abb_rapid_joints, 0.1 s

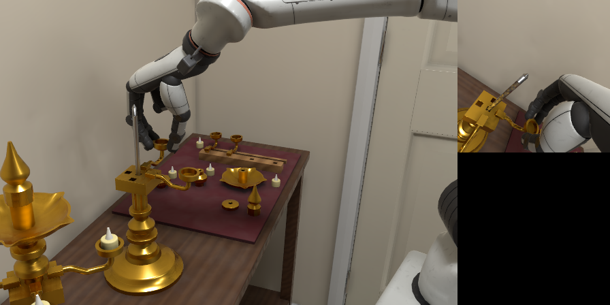R joints -29 0 98 -39 57 13, 592 233 975, 5 -11 -99, 99 16 3, 25, tips 21 44 177, 34 88 177, 9 91 179, -14 61 79, -31 59 72. Torso joints 306. Base. Camera -2 868 1345, 52 -75 -42, -82 -58 2
MoveAbsJ [-29.3,-0.5,98.3,-38.9,57.3,12.6], vmax, fine, tool0;
g_MoveTo 24.8;
Set_thumb [21.3,43.7,176.5];
Set_index [33.7,88.2,177.4];
Set_middle [8.7,91.4,178.5];
Set_ring [-14.0,60.8,79.2];
Set_little [-31.3,59.2,72.3];
Set_torso [305.7];
Set_base [0.0,0.0,0.0];

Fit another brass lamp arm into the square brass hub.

MoveAbsJ [-29.5,-0.4,98.3,-39.1,57.3,12.8], vmax, fine, tool0;
g_MoveTo 26.0;
Set_thumb [21.6,43.1,176.4];
Set_index [33.9,88.8,177.2];
Set_middle [9.0,91.9,178.1];
Set_ring [-14.2,61.1,78.8];
Set_little [-30.8,59.2,72.4];
Set_base [-0.1,0.0,0.0];
